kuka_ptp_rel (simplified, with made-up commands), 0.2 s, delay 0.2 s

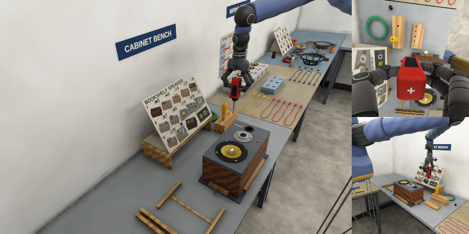R joints 116 62 -122 117 -78 6 -29, 647 -437 343, 0 0 -100, -99 17 0, 36, tips 0 -29 158, 15 29 160, -15 29 160. Torso joints 899. Base. Camera 437 629 890, 40 -73 -56, -90 -44 -6

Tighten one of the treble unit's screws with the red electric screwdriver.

PTP_REL {A1 3.08, A2 -3.91, A3 -1.89, A4 3.23, A5 2.13, A6 2.50, A7 6.43}
GRIP(20.9)
SET_torso({t1 -1.1})
